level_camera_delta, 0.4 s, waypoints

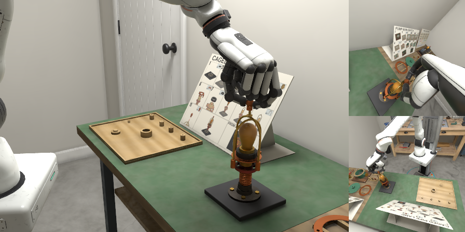R 173 301 861, 0 100 0, 82 0 -58, 5, tips 25 48 154, 26 84 157, 9 64 89, -15 61 79, -31 60 72. Camera 554, 0 35 94, 100 1 0

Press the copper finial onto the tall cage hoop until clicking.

R500505500500500500495t501507498i501493497m500500500r500501499l501499501
